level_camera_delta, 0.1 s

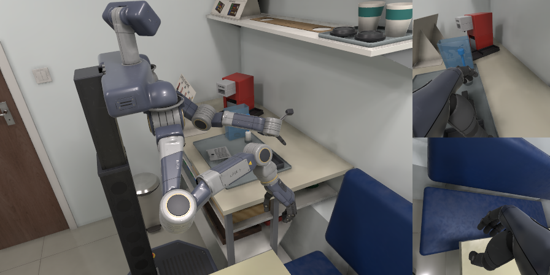R 170 714 744, -25 97 3, 94 25 -25, 44, tips 15 17 124, 21 76 126, 4 77 125, -12 77 122, -27 79 109. L 264 692 1225, 43 82 38, 43 18 -88, 96, tips 15 24 116, 21 -118 117, 4 -118 118, -13 -119 114, -28 -115 94. Base. Camera 827, -4 48 88, 100 9 0

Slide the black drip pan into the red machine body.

R500500500500500500501t500500500i500501500m500500500r500500500l500500500 L469521465485504507500t500500500i500500500m500500501r500500500l500500500 B500500500
